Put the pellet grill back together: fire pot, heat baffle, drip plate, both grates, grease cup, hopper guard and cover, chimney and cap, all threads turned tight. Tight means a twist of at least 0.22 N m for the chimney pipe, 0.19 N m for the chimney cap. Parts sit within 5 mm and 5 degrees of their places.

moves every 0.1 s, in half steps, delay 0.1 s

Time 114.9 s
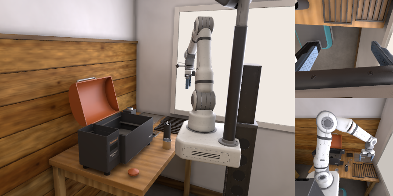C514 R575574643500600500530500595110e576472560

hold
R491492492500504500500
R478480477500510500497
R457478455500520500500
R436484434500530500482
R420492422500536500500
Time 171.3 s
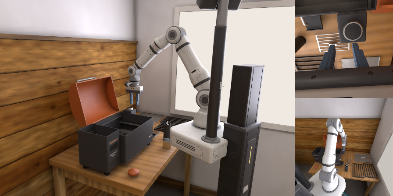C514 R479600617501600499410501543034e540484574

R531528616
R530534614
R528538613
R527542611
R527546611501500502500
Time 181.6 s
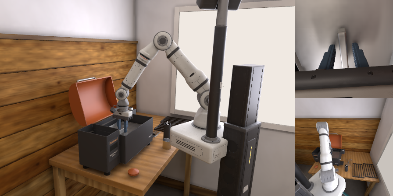C514 R464627556499600500410499544034e520493551

R502476499
R502454501
R512446513500506500500
R530450529500514500500
R551456551500526500500
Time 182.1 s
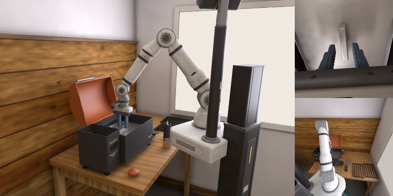C514 R466618558499600501411499546034e528487552

R567458569500536500504
R579462582499542498500
R587468586501544498508
R590478590501546498500
R590486590500548500504
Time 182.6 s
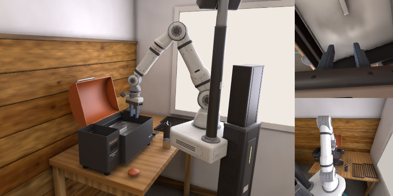C514 R485608578500600501433499574042e546478560

R589496592500548500500
R591504592501546498504
R591512592501546498500
R589520592500546500503
R589526592500546500500
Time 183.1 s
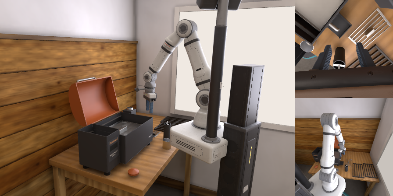C514 R509608603500600500470500596053e556476569

R588532590501546498500
R586536591501546498500
R586540591502544499500
R586542591502544499500
R584542585500544500500
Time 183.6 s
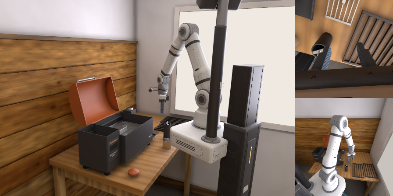C514 R529616625500600500508500600053e560480582

R576542579500540500500
R565540570501534498500
R547536551501524498500
R528530531502516499500
R513518515
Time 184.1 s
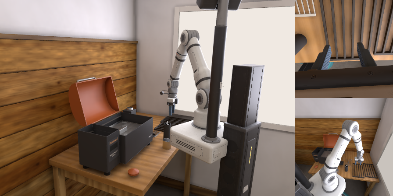C514 R548628645500600499541501591053e565489601

hold
hold
hold
hold
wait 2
R498500499
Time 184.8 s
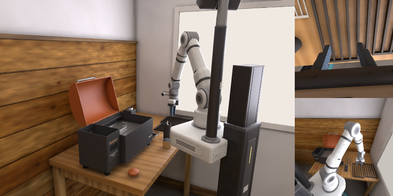C514 R549629646500600500543500590053e565489602

hold
R500500500
hold
R500504500
R500522500
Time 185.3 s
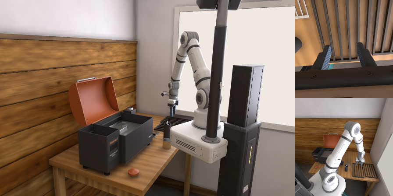C514 R549629646500600500543500590053e565489602

R500544500500502500500
R501558502
R499562502
R500562500
R500562500
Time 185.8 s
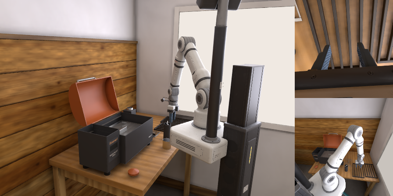C514 R549644646500600500544500590053e562499612

R500558500
R500552500
R500540500
R500526500
R499512498
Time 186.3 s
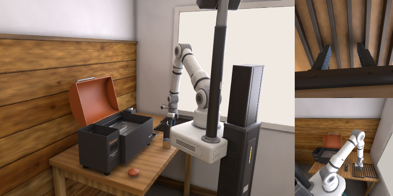C514 R549656646500600500544500590053e559508620

hold
R502500499
R502500499500500500460
R500500500498500501460
R500500500500500500460
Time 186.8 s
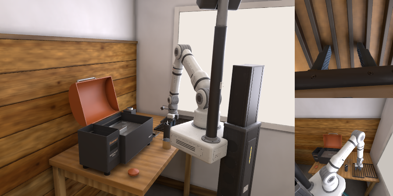C514 R549657646500600500544500590053e559509620

R500500500
R499500498500500500460
R500498500500500500490
R500498500500500500490
R500498500500500500490
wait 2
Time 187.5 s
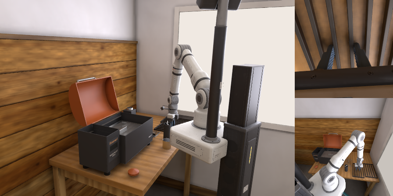C514 R549657646500600500544500590039e559509620

hold
hold
R500476500
R498450499
R491416492
R483388480501498502500
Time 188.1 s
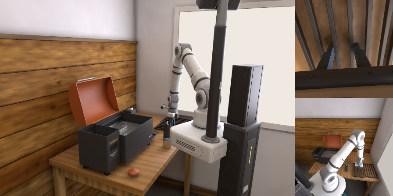C514 R549651646500600500544500590039e560502615

R471382465501498504500
R457390448504498505500
R445404435504496505500
R436414427502496506500
R432424422502498506500
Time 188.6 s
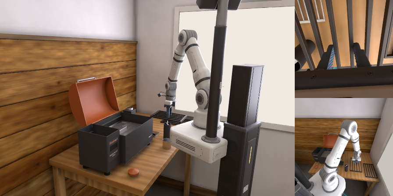C514 R538625633497600502542500591039e561483589

R429432417502498508500
R426440414504498507500
R425446412504500507500
R423450411502500508500
R421456411502500506500
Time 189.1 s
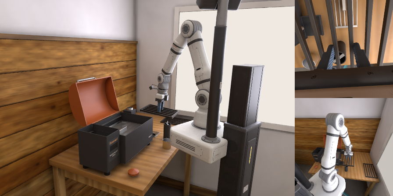C514 R519610610491599504542500591039e562474567

R418462410502500506500
R418468408
R418472408501500502500
R418478408
R416484409498502499500
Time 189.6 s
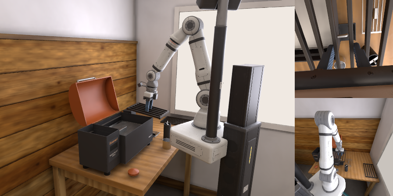C514 R500603588489599506542500591039e560473558

R415486407
R413488407497500497500
R415492407496498495500
R414494409496498493500
R414496409496500493500
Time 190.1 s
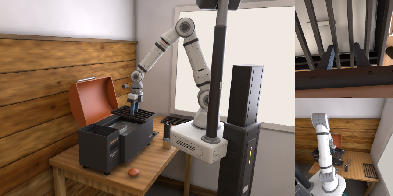C514 R479602563493600503543500590039e548476551

R418498414496500495500
R426500422496500495500
R447504443497500497500
R466508464498500499500
R483502484
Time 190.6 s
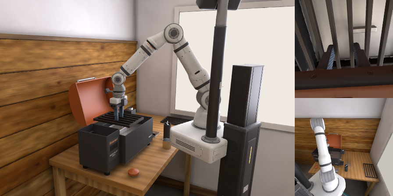C514 R459604541500600500543500590039e530485543

R492496494
hold
hold
R502504499497500490500
R502516501495500483500
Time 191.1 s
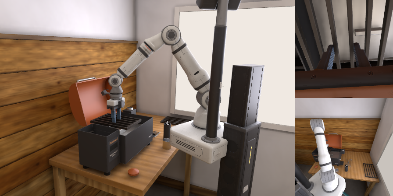C514 R458605540501600499543500590039e528487543

R495522504496500487500
R489516503499500498500
R491514497502500508500
R495516489505500511500
R497516489505500511500
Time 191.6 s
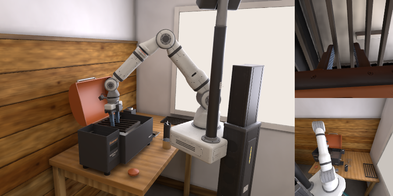C514 R456613540505600498543499590039e522491543

R499510490502500508500
R502506493501500504500
R501502496
R499498496
R498492494
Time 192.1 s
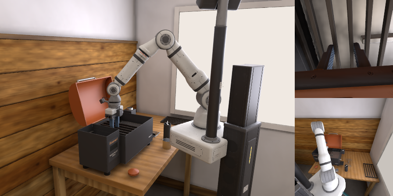C514 R455617538500600501543499590039e521492541

hold
hold
hold
R499498498500500500513
hold
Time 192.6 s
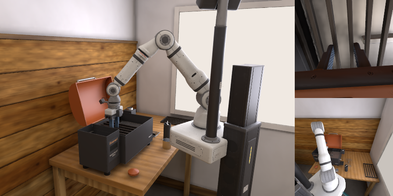C514 R455617537501600501543499590039e521492541

hold
hold
R502490499
R502466499
R507452508
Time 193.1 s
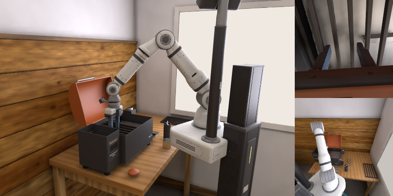C514 R455615537501600501543499590052e522492541

R520458523
R535472548
R554480575
R568486594
R577490602
